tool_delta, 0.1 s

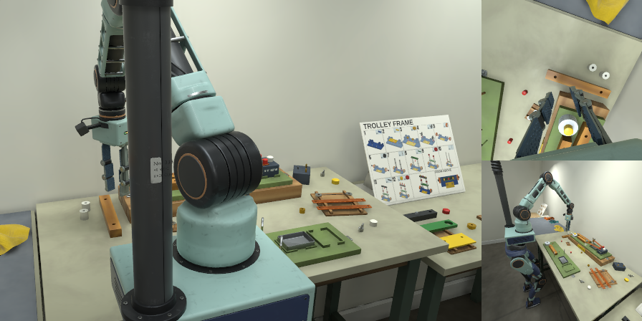R -301 507 1141, 1 100 0, -83 1 55, 41. Base. Camera 627, 1 35 94, 100 -4 0

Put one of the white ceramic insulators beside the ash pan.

R512545510499500500496 B500500500
